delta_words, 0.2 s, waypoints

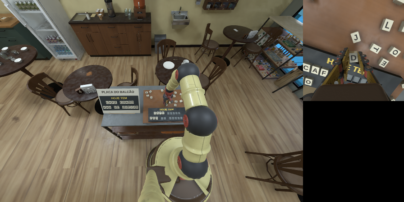R 167 999 556, 1 100 0, 91 -1 41, 24. Base. Head -2 59. Camera 1068, 0 86 51, 100 0 0

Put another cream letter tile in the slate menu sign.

R right 24 up 11 near 20 cw 5 close 4 B500500500 E499500
